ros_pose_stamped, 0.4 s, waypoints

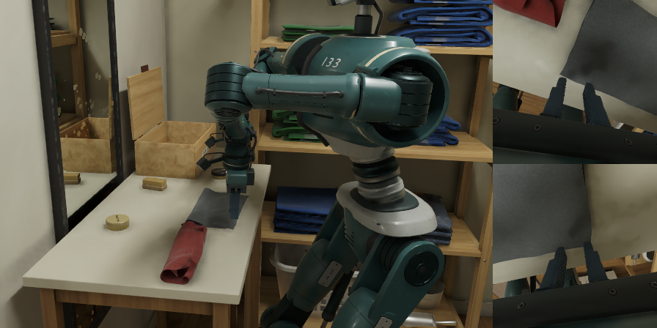R 218 -307 39, -11 3 -99, -35 -94 1, 26. L 279 -125 41, 2 -5 -100, -15 -99 4, 26. Base. Camera 527 1045 542, -22 -93 -30, -97 22 2
right_pose: {position: {x: 0.2184, y: -0.3065, z: 0.0390}, orientation: {x: -0.982, y: 0.179, z: 0.056, w: 0.003}}
right_gripper: {position: 0.0258}
left_pose: {position: {x: 0.2793, y: -0.1249, z: 0.0407}, orientation: {x: 0.997, y: -0.077, z: 0.014, w: 0.023}}
left_gripper: {position: 0.0259}
base: {forward: 0.0000, left: 0.0000, turn_left: 0.000}

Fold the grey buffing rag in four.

right_pose: {position: {x: 0.2184, y: -0.3065, z: 0.0210}, orientation: {x: -0.982, y: 0.179, z: 0.053, w: 0.003}}
left_pose: {position: {x: 0.2784, y: -0.1288, z: 0.0227}, orientation: {x: 0.987, y: -0.158, z: -0.006, w: 0.004}}
base: {forward: 0.0000, left: 0.0001, turn_left: 0.000}
